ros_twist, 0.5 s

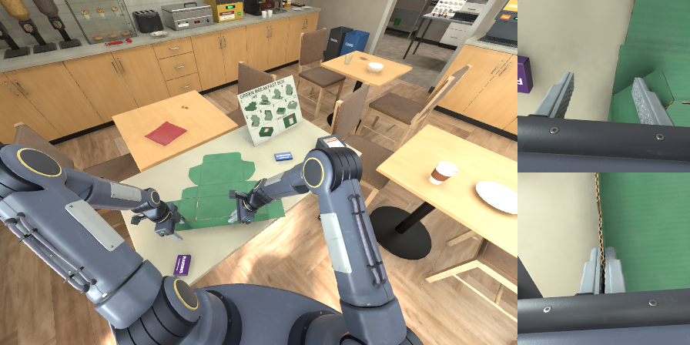R 419 181 51, -15 59 -79, 96 28 2, 3. L 348 376 40, 5 -20 -98, 96 28 0, 64. Base. Camera 50 14 780, 65 10 -75, 15 -99 0

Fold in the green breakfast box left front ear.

right_twist: {linear: {x: 0.000, y: 0.000, z: 0.000}, angular: {x: 0.00, y: 0.00, z: 0.00}}
right_gripper: {position: 0.000}
left_twist: {linear: {x: 0.062, y: -0.088, z: 0.001}, angular: {x: 0.00, y: 0.00, z: 0.00}}
left_gripper: {position: 0.064}
cmd_vel: {linear: {x: 0.000, y: 0.000}, angular: {z: 0.000}}
